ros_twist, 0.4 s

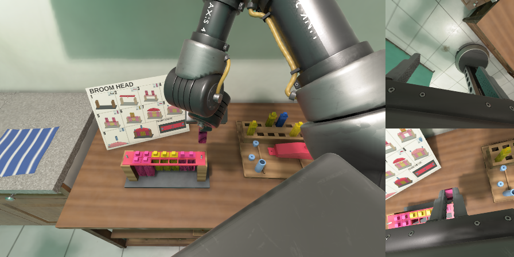R 452 -273 319, 50 -30 -81, -51 -86 0, 13. L 420 474 427, 0 0 -100, 0 -100 0, 110. Base. Head -30 50. Camera 118 -37 757, 56 -32 -77, -50 -87 0

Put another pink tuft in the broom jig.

right_twist: {linear: {x: -0.032, y: 0.193, z: -0.018}, angular: {x: 0.00, y: 0.00, z: 0.00}}
right_gripper: {position: 0.000}
left_twist: {linear: {x: 0.000, y: 0.001, z: 0.000}, angular: {x: 0.00, y: 0.00, z: 0.00}}
left_gripper: {position: 0.110}
cmd_vel: {linear: {x: 0.000, y: 0.000}, angular: {z: 0.000}}
head: {pan: 0.00, tilt: 0.00}
